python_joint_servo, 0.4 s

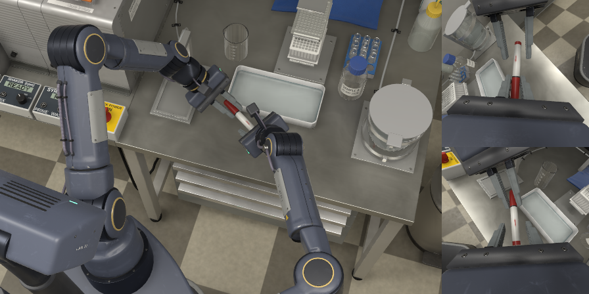R joints -10 91 61 62 114 -42 -42, 499 305 850, 3 69 -72, 96 18 21, 44. L joints 53 35 17 98 33 40 21, 485 370 849, 48 -53 -70, -87 -16 -47, 19. Torso joints 482. Camera 112 -329 2263, 19 39 -90, 88 -47 -2
right.servo_j([-0.177, 1.583, 1.066, 1.089, 1.983, -0.729, -0.736])
right.gripper.move(0.044)
left.servo_j([0.931, 0.603, 0.292, 1.716, 0.582, 0.702, 0.364])
left.gripper.move(0.019)
torso.move(0.482)

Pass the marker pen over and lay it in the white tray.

right.servo_j([-0.154, 1.546, 1.071, 1.133, 1.987, -0.738, -0.718])
right.gripper.move(0.046)
left.gripper.move(0.001)
